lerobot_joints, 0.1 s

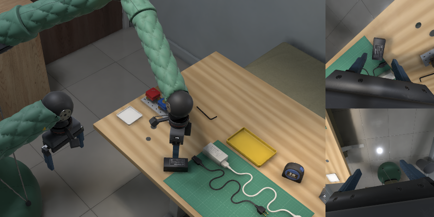R joints 101 24 -85 103 102 -97 81, 699 60 237, 0 0 -100, 0 -100 0, 110. L joints -52 140 34 87 121 -64 59, 876 403 112, 3 -1 -100, -55 84 -2, 70. Torso joints 511. Camera 1458 -438 1310, -44 56 -70, 76 64 4
{"right_j1.pos": 101.1, "right_j2.pos": 23.6, "right_j3.pos": -84.6, "right_j4.pos": 102.9, "right_j5.pos": 101.7, "right_j6.pos": -97.1, "right_j7.pos": 80.6, "right_grip.pos": 100, "left_j1.pos": -52.5, "left_j2.pos": 139.8, "left_j3.pos": 34.3, "left_j4.pos": 87.1, "left_j5.pos": 121.5, "left_j6.pos": -63.7, "left_j7.pos": 59.2, "left_grip.pos": 64, "t1.pos": 511.4}

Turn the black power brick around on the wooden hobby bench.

{"right_j1.pos": 101.0, "right_j2.pos": 23.6, "right_j3.pos": -84.6, "right_j4.pos": 103.0, "right_j5.pos": 101.6, "right_j6.pos": -97.1, "right_j7.pos": 80.6, "right_grip.pos": 100, "left_j1.pos": -53.8, "left_j2.pos": 140.5, "left_j3.pos": 34.1, "left_j4.pos": 86.6, "left_j5.pos": 121.1, "left_j6.pos": -62.1, "left_j7.pos": 62.0, "left_grip.pos": 64, "t1.pos": 512.2}
